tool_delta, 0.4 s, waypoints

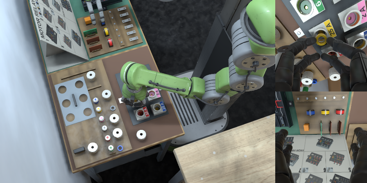R -177 1052 805, 0 100 0, 33 0 -94, 126, tips 18 -74 147, 18 74 147, -18 74 147, -18 -74 147. L -3 1192 439, 0 100 -1, 98 -1 -18, 18, tips 19 17 146, 18 -17 146, -18 -9 144, -18 7 143. Base. Camera 1261, 1 93 37, 100 -1 0

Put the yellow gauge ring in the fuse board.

R500500500500500500500 L501499507500501500485t500495499i500507497m500501500r500501500 B499500500
